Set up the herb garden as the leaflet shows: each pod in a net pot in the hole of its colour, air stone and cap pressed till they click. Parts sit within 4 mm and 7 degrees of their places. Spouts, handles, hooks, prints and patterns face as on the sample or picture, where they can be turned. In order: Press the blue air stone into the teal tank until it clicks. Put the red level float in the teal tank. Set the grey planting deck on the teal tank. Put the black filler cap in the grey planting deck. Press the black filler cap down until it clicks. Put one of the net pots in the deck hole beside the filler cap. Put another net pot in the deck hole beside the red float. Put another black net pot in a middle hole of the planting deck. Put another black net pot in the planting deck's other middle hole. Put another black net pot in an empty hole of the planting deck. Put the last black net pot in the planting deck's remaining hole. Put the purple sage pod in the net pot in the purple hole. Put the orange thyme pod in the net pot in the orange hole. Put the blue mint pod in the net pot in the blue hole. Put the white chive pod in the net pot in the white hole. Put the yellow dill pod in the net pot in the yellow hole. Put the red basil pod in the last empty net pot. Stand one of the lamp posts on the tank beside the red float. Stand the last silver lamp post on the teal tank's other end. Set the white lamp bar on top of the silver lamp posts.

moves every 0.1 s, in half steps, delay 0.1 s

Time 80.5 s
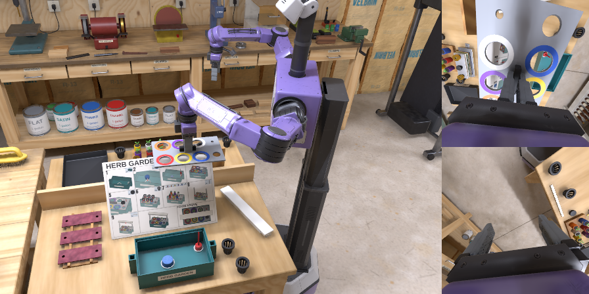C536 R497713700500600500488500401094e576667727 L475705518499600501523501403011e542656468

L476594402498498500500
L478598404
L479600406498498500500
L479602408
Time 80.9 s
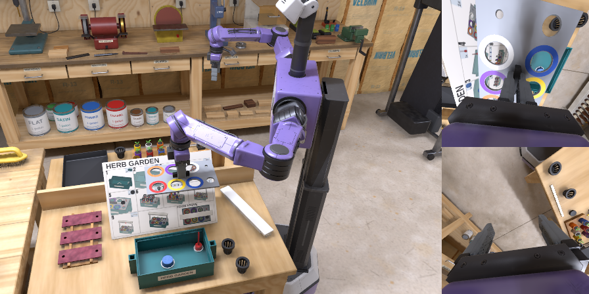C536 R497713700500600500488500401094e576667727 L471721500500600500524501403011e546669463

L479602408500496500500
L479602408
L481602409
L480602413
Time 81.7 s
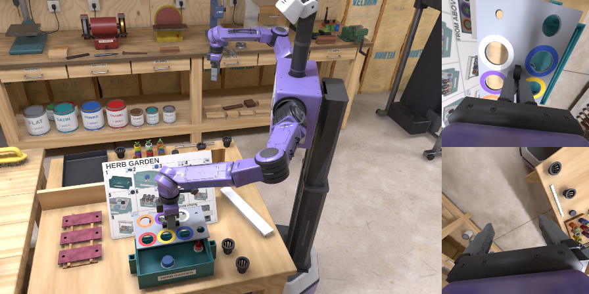C536 R497713700500600500488500401094e576667727 L465755474500600501526501403011e544672464

L501512496
hold
hold
hold
L510500482
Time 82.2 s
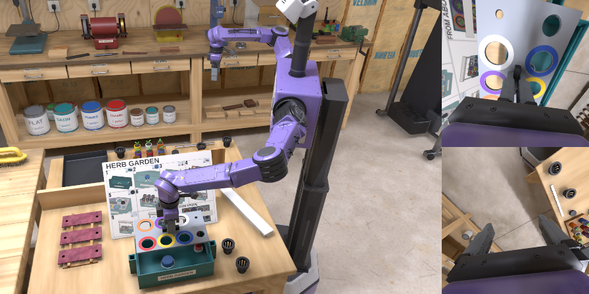C536 R497713700500600500488500401094e576667727 L465758473500600501526501403011e542672464

L520504459
L528510440
L531518435498500500500
L524530452
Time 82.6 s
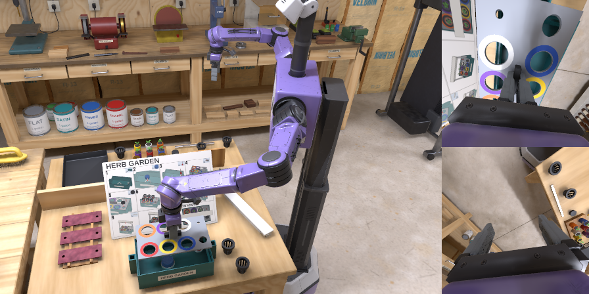C536 R497713700500600500488500401094e576667727 L468759466499600501526501403011e546675463

L511538476
L501540496
L498542500
L498546498
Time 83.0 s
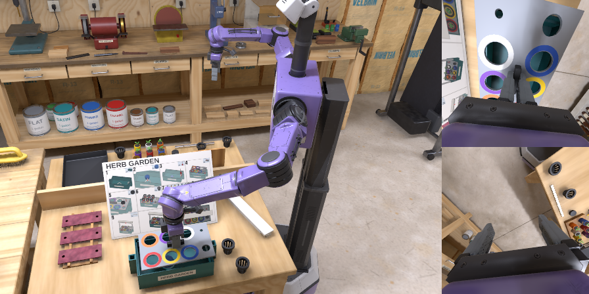C536 R497713701500600500488500401094e576667727 L470764462502600502526501403012e546675463

L499544494
L502542490
hold
hold
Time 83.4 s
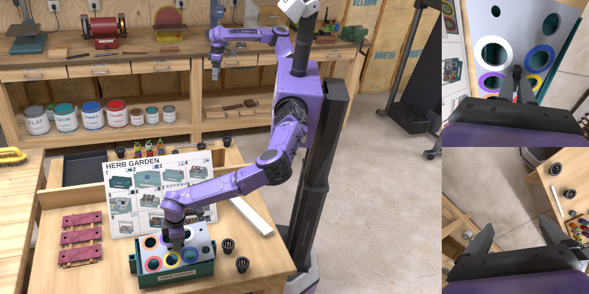C536 R498713701499600500488500401094e576667727 L470767462498600504526504404014e544675464

hold
L502516492
L502502492
L499488494
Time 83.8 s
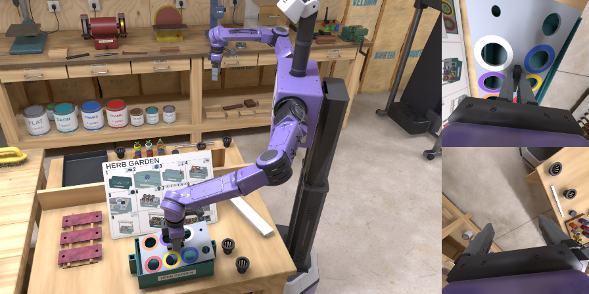C536 R498713701499600500488500401094e576667727 L470767462499600504526504404014e545675464

L501474496
L500464500
L498462500
L490470498
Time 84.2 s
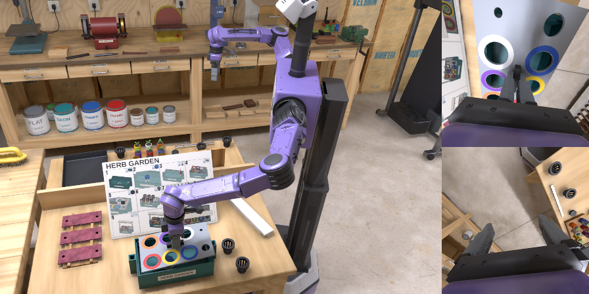C536 R497713700500600500488500401094e576667727 L470762461500600500526500403012e548677463

L487478495500498500500
L488488498
L494494499
hold
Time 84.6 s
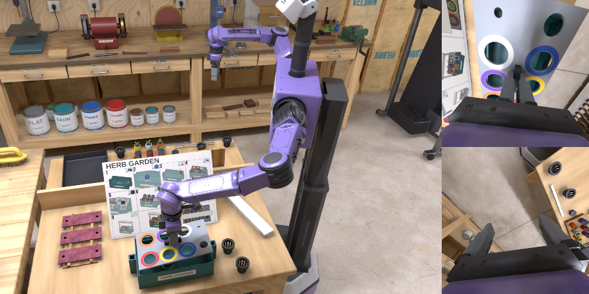C536 R497713700500600500488500401094e576667727 L468759460500600500527500404012e547675463

hold
L502502500499500506500
L500502500498500512500
L500504500497500516500
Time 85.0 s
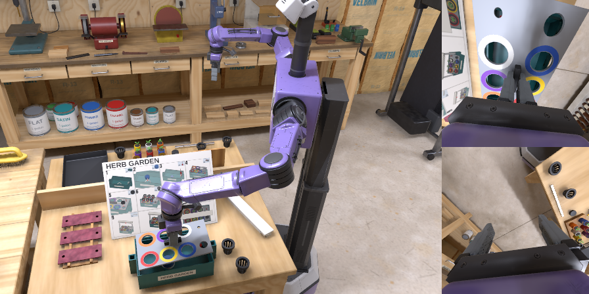C536 R497713700500600500488500401094e576667727 L468759460498600499527500404012e548676463

L500502500497500516500
L502502500496500511500
hold
hold
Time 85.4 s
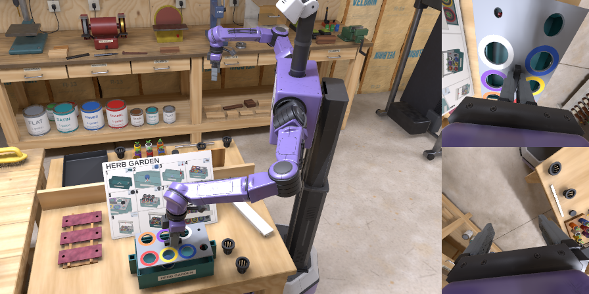C536 R497713700500600500488500401094e576667727 L468760460489599497527500404012e554682461

hold
L500508500
L500516500
L500522500
